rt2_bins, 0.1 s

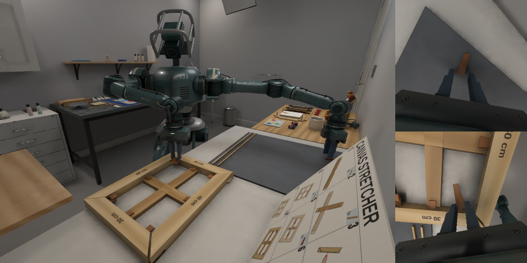R 455 86 65, 0 0 -100, -16 -99 0, 18. L 295 749 37, 0 0 -100, 100 -6 0, 30. Base. Camera 1107 255 422, -93 -12 -35, -12 99 0

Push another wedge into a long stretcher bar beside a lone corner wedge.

0 128 128 128 128 128 128 255 128 128 126 128 128 124 185 128 128 128
